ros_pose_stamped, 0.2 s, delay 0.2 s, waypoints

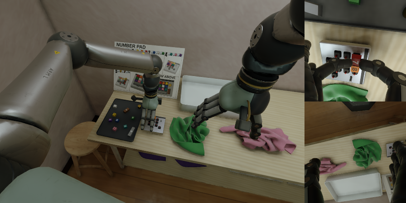R 396 -76 1130, 0 0 -100, 0 100 0, 126, tips 0 -75 145, 23 74 147, 0 74 147, -23 74 147. L 555 202 837, -12 -2 -99, 98 15 -13, 10, tips 0 15 129, 23 -83 143, 0 -12 131, -23 -82 143. Base. Camera 130 29 1457, 63 24 -74, 35 -93 0
right_pose: {position: {x: 0.3962, y: -0.0759, z: 1.1296}, orientation: {x: 0.000, y: -1.000, z: 0.001, w: 0.001}}
right_gripper: {position: 0.1261}
right_thumb: {thumb_x: 0.0000, thumb_y: -0.0753, thumb_z: 0.1451}
right_index: {index_x: 0.0230, index_y: 0.0736, index_z: 0.1467}
right_middle: {middle_x: 0.0000, middle_y: 0.0736, middle_z: 0.1467}
right_ring: {ring_x: -0.0230, ring_y: 0.0736, ring_z: 0.1467}
left_pose: {position: {x: 0.5553, y: 0.2015, z: 0.8368}, orientation: {x: -0.648, y: -0.759, z: 0.048, w: 0.041}}
left_gripper: {position: 0.0098}
left_thumb: {thumb_x: 0.0000, thumb_y: 0.0153, thumb_z: 0.1292}
left_index: {index_x: 0.0230, index_y: -0.0826, index_z: 0.1431}
left_middle: {middle_x: 0.0000, middle_y: -0.0121, middle_z: 0.1309}
left_ring: {ring_x: -0.0230, ring_y: -0.0825, ring_z: 0.1432}
base: {forward: 0.0000, left: 0.0000, turn_left: 0.000}

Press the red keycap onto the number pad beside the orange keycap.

right_pose: {position: {x: 0.3963, y: -0.0754, z: 1.1303}, orientation: {x: 0.000, y: -1.000, z: 0.001, w: 0.001}}
left_pose: {position: {x: 0.5553, y: 0.2015, z: 0.8308}, orientation: {x: -0.648, y: -0.759, z: 0.047, w: 0.040}}
left_gripper: {position: 0.0000}
left_thumb: {thumb_x: 0.0000, thumb_y: 0.0116, thumb_z: 0.1273}
left_index: {index_x: 0.0230, index_y: -0.0825, index_z: 0.1432}
left_middle: {middle_x: 0.0000, middle_y: -0.0067, middle_z: 0.1276}
left_ring: {ring_x: -0.0230, ring_y: -0.0829, ring_z: 0.1428}
base: {forward: -0.0001, left: 0.0000, turn_left: 0.000}
